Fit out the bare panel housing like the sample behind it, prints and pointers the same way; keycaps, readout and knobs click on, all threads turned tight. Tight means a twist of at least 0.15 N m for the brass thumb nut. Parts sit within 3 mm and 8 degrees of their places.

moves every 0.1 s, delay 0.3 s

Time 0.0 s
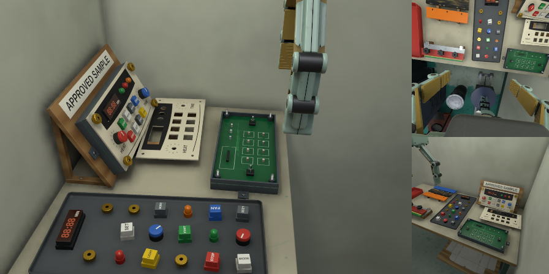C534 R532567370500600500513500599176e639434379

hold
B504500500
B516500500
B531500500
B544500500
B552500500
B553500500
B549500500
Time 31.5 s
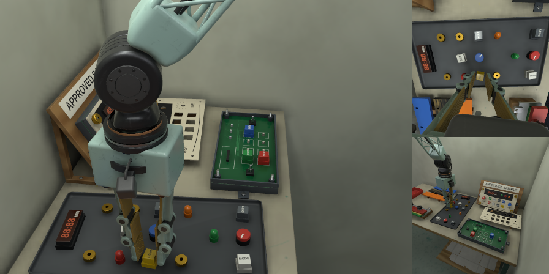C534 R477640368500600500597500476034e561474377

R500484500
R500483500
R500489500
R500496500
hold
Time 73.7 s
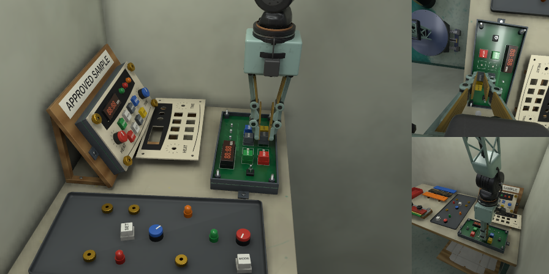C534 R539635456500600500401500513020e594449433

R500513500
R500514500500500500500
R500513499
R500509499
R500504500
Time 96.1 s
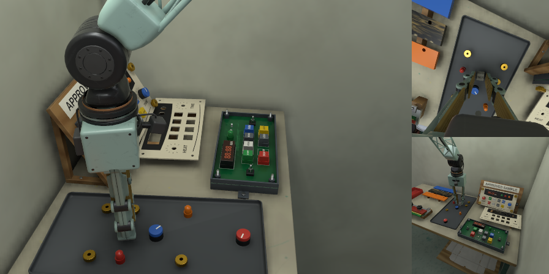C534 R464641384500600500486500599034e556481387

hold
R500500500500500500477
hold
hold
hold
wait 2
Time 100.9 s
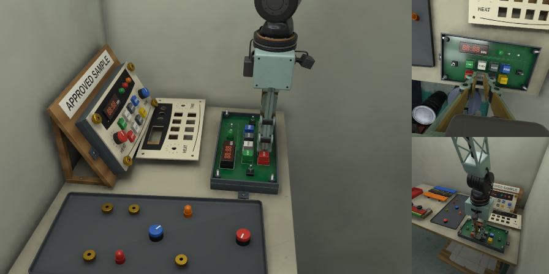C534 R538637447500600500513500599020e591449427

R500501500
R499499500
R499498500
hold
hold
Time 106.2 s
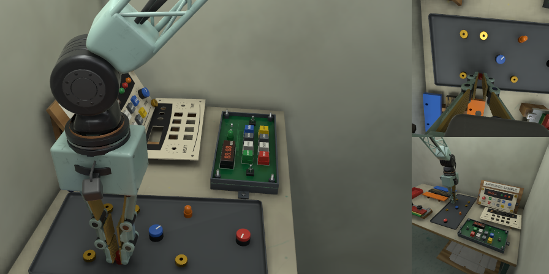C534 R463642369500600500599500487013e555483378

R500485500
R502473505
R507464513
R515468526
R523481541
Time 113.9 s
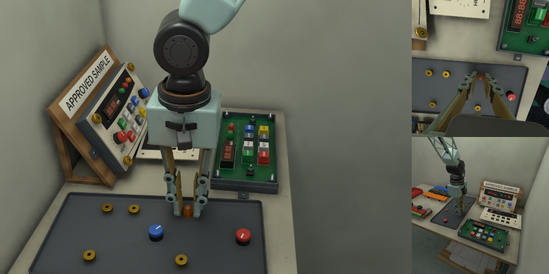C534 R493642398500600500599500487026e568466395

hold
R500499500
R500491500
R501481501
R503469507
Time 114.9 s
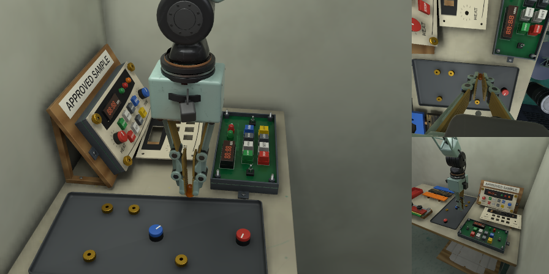C534 R495629402499600500599501487012e574458397

R519500558
R519500558
R520501557
R519500558
R519501558
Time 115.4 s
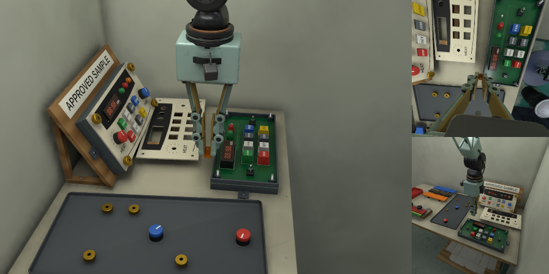C534 R505627432499600498599500487012e581454414

R519501557
R517502554
R515503548
R512509537
R509514526
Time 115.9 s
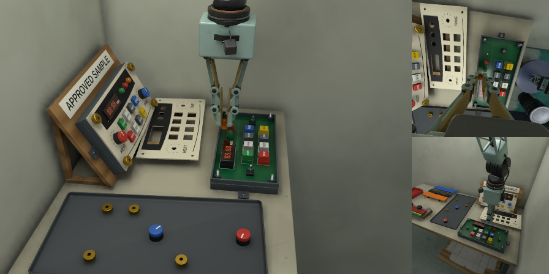C534 R516627462499600498599500487012e587454432

R504515514
R502511505
R500506500
hold
hold
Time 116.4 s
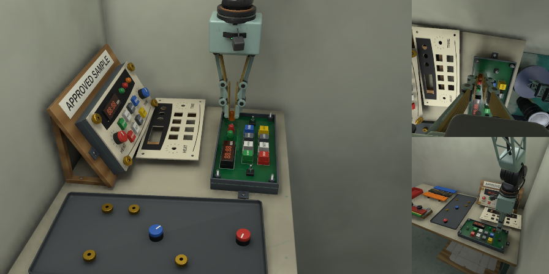C534 R521632477500600499599500487012e588457443

hold
R501504500
R501508500
R501509500
R500508500
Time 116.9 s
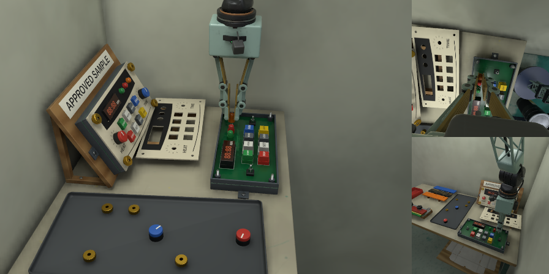C534 R521633477500600500599500487012e587458443

R500506500
R500506500
hold
hold
R500501500500500500514
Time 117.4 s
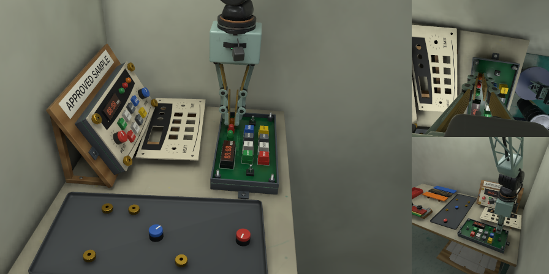C534 R521638477500600500599500487012e586460444

hold
hold
hold
R500498500
R499491500
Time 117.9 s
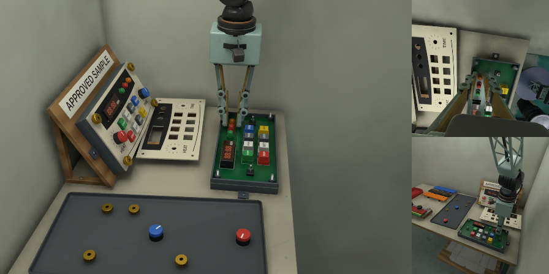C534 R521638477500600500599500487026e585460444

R496484499
R483480496500499500500
R468482493500498500500
R455490490500497500500
R449497488500497500500
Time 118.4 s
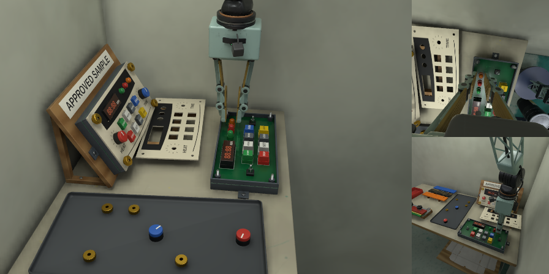C534 R520634477500600500599500487026e587459443

R450502488500497500500
R455505490
R466510493500498502500
R476514495
R488514497
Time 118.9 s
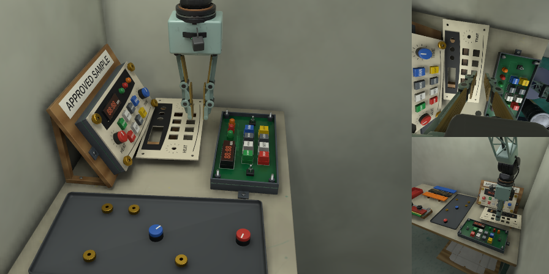C534 R496630472502600500600498492026e577465438

R495510498
R500506500
R500502500
hold
hold
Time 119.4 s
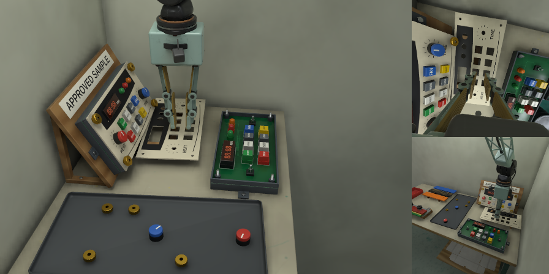C534 R487636470501600500600499493026e570473437

R500500500500500500540
R500500500500500500540
R500500500500500500540
R500500500500500500540
R500500500500500500540
R500500500500500500540
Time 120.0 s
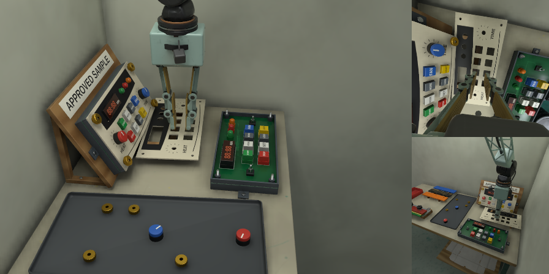C534 R487636470500600500600500493030e570473437

R500500500500500500540
R500500500500500500533
hold
hold
hold
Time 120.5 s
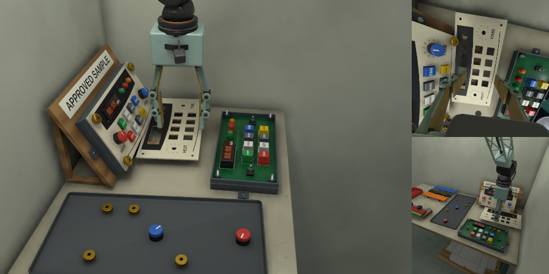C534 R487636470500600500600500493101e570473437

R501504500
R502508500
R502511500
R501510500
R499508501
R499506501
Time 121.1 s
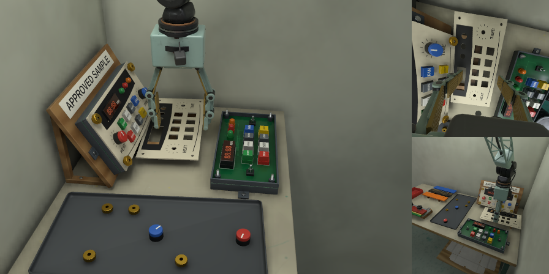C534 R488638470500600500600500493112e570474438

hold
hold
hold
R500500500500500500480
hold
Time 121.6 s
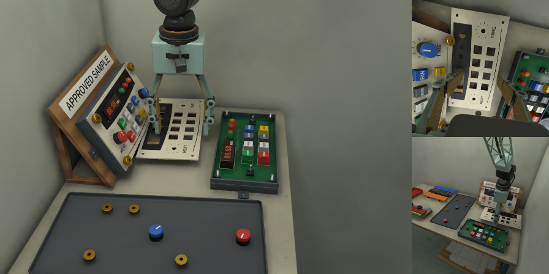C534 R488641470500600500600500493112e568476438

hold
hold
hold
hold
hold
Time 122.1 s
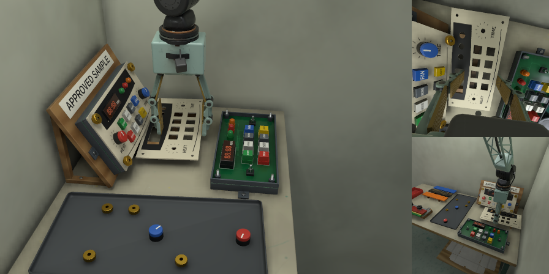C534 R488641470500600500600500493102e568476438

R500499500
R503498499500501500500
R506498498500502500500
R509498498500503500500
R510498499500503500500
R511498499500502500500
R510497498500502500500
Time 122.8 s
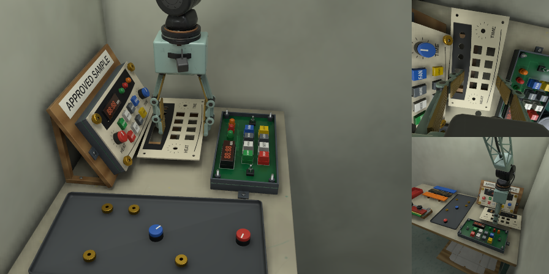C534 R489641469500600500600500491102e569475438

R508491498500502499500
R504479499
R511474495
R526480486
R540490478
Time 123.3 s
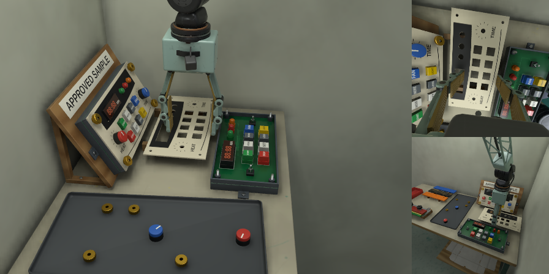C534 R494638469499600500599501487102e572471438

R546496475
R548499474
R548500475
R546499476
R542500478
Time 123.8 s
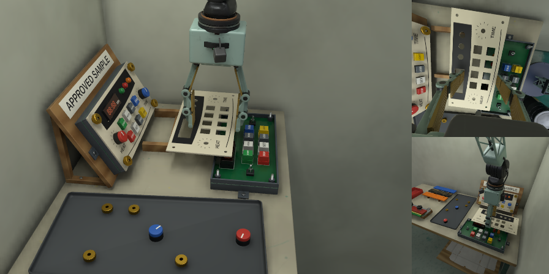C534 R511631459498600501599502487102e583458432

R534502481
R525505486
R516506491
R508507496
R503507498
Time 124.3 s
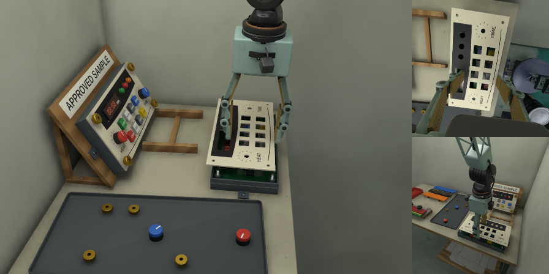C534 R533631447498600501599502487102e593447426

R501506500
R500504500
hold
hold
hold
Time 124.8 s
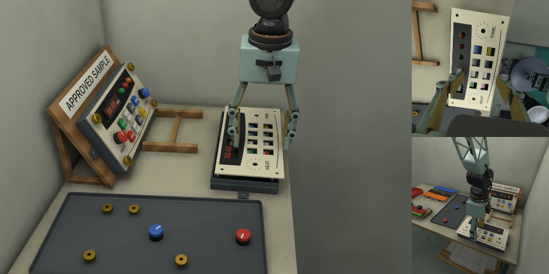C534 R536635445500600500599500487102e591448426

R500501500500500500510
R500501500500500500508
hold
hold
hold
hold
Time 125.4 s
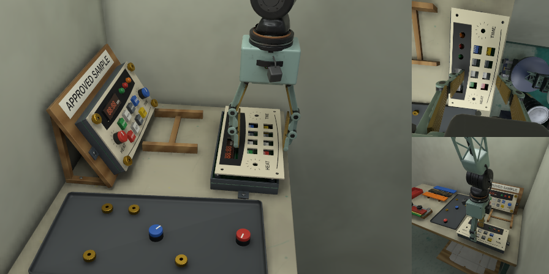C534 R536635445500600500599500487107e592448426

R500498500
R500496500
R500494500
R500494500
R500495500
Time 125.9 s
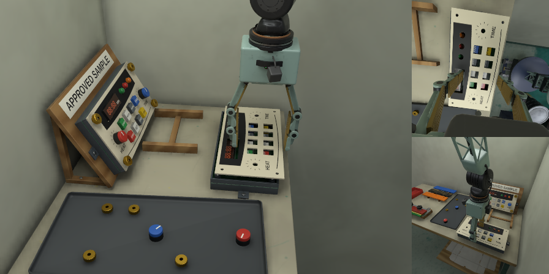C534 R536635445500600500599500487110e592448426

hold
hold
hold
hold
R500500500500500500540
R500500500500500500540
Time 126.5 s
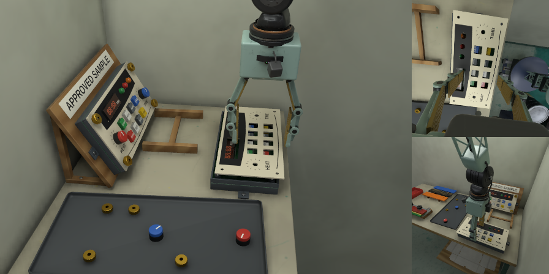C534 R536633445500600500599500487110e593447425

R500500500500500500540
R500500500500500500540
R500500500500500500534
hold
hold
hold
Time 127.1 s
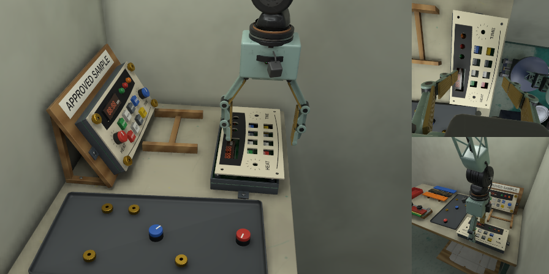C534 R536633445500600500599500487147e593447425

R499500501
R495503508
R491506514
R489509516
R490508514
R494508509
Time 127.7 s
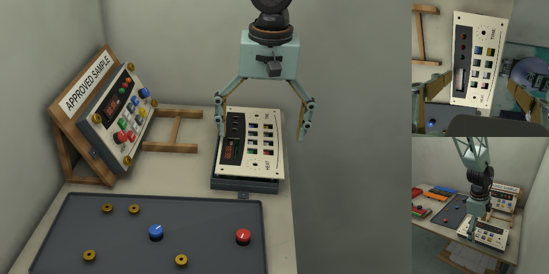C534 R535633447500600500599500487167e593447426

R497507504
R499503501
hold
hold
hold
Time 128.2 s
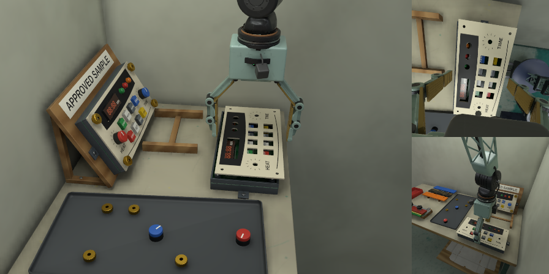C534 R531637452500600499599499487167e588452430

R500500500500500500471
hold
hold
hold
hold
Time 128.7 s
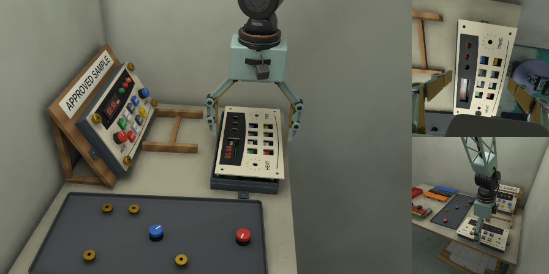C534 R531637453500600500599500487167e588452430

hold
hold
R500498500
R499497500
R495497501
R492499502
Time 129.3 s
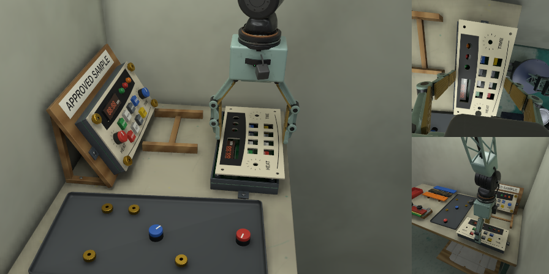C534 R531637453500600500599500487149e589452430

R494500501
R497499500
R499499500501500501500
hold
hold
